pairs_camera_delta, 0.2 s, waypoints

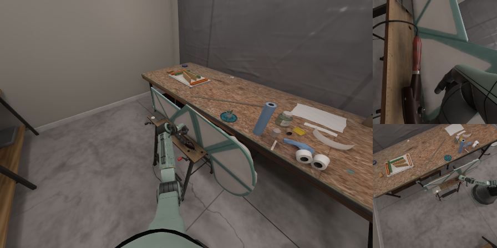R -13 101 972, 51 65 56, 14 -71 69, 44, tips 19 13 149, 20 101 150, 8 53 90, -13 49 80. Base. Head -31 40. Camera 1558, 0 -76 -65

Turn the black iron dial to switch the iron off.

position x=+6 y=+3 z=+7 rotation rx=+0.3 ry=-1.7 rz=-1.1 grip=-5 thumb thumb_x=+0 thumb_y=+3 thumb_z=+0 index index_x=+0 index_y=-6 index_z=+0 middle middle_x=+0 middle_y=+0 middle_z=+0 ring ring_x=+0 ring_y=+0 ring_z=-1 | base forward=+0 left=+0 turn_left=+0.0 | head pan=-0.9 tilt=+0.5
